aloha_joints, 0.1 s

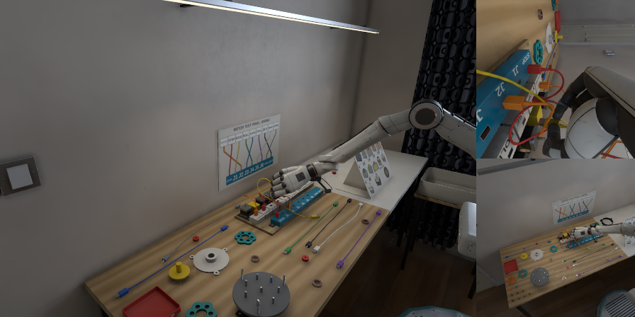R joints -5 56 79 -59 -46 0, 887 206 97, 80 8 -60, 1 99 14, 2, tips 25 49 155, 26 80 157, 9 65 88, -14 61 79, -31 59 72. Torso joints 536. Base. Camera 302 1261 717, 56 -75 -35, -80 -60 1
[-0.080, 0.969, 1.376, -1.036, -0.804, 0.004, 0.02, 0.025, 0.049, 0.155, 0.026, 0.080, 0.157, 0.009, 0.065, 0.088, -0.014, 0.061, 0.079, -0.031, 0.059, 0.072, 0.536, 0.000, 0.000, 0.000]

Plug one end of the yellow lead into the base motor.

[-0.082, 0.981, 1.370, -1.034, -0.800, -0.028, 0.00, 0.026, 0.056, 0.152, 0.028, 0.073, 0.154, 0.009, 0.065, 0.088, -0.015, 0.062, 0.078, -0.030, 0.059, 0.072, 0.536, 0.000, 0.000, 0.000]
